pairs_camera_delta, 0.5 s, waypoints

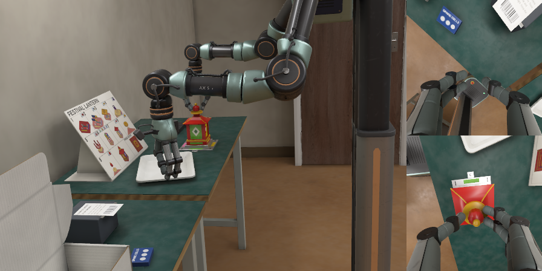R -29 -124 2021, 3 96 27, -97 -4 26, 31, tips 0 -24 145, 12 23 147, -12 24 147. L -95 95 1249, 7 96 26, -51 -19 84, 26, tips 0 22 146, 12 -20 146, -12 -20 146. Base. Camera 583, -7 -96 -26

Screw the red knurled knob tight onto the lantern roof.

R: position x=+0 y=-1 z=+3 rotation rx=-4.7 ry=-61.3 rz=-16.7 grip=+1 thumb thumb_x=+0 thumb_y=+1 thumb_z=+0 index index_x=+0 index_y=+0 index_z=+0 middle middle_x=+0 middle_y=+1 middle_z=+0 | L: position x=+0 y=+0 z=+0 rotation rx=-0.1 ry=+0.1 rz=-0.2 grip=+1 thumb thumb_x=+0 thumb_y=+0 thumb_z=+0 index index_x=+0 index_y=+0 index_z=+0 middle middle_x=+0 middle_y=+0 middle_z=+0 | base forward=+0 left=+0 turn_left=+0.0
